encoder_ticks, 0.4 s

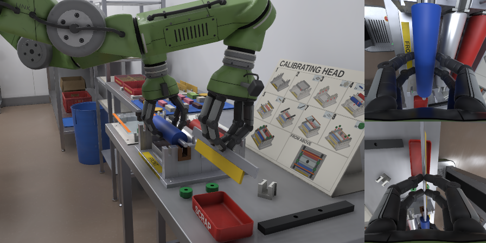R joints 16 -20 81 40 115 149 -78, 428 -315 144, -21 0 -98, -98 1 21, 0, tips 19 -9 146, 18 5 145, -18 5 145, -18 -10 145. L joints -35 -22 56 70 135 118 -6, 425 -15 89, 17 -1 -99, 99 0 17, 36, tips 19 25 146, 18 -27 146, -18 -27 146, -18 26 146. Torso joints 847. Base. Camera 98 -925 381, 36 89 -27, 93 -38 0
2234,1824,2970,2507,3360,3745,1162,0,19,-9,146,18,5,145,-18,5,145,-18,-10,145,1649,1799,2687,2847,3580,3394,1979,36,19,25,146,18,-27,146,-18,-27,146,-18,26,146,847,0,0,2048

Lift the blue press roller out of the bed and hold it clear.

2234,1824,2970,2508,3361,3745,1162,0,19,17,130,18,-28,121,-18,-28,122,-18,25,122,1649,1794,2702,2849,3567,3416,1967,21,19,-10,128,18,22,117,-18,22,117,-18,-21,118,848,0,0,2048
